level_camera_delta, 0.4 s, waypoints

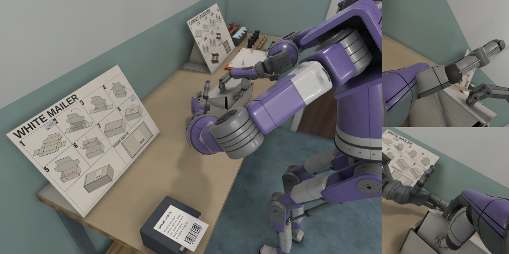R 150 531 859, -39 92 -3, -88 -36 31, 43, tips 15 18 124, 21 76 125, 4 77 125, -12 73 122. L 83 560 857, 70 13 70, 71 -1 -70, 81, tips 123 -20 41, 21 -115 120, 4 -117 124, -15 -115 118. Base. Camera 1455, 0 63 77, 100 1 0

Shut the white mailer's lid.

R511526492496500486499t500499500i500500500m500499499r500504500 L500500500500500500501t500499501i500500500m500500500r500500500 B500500500
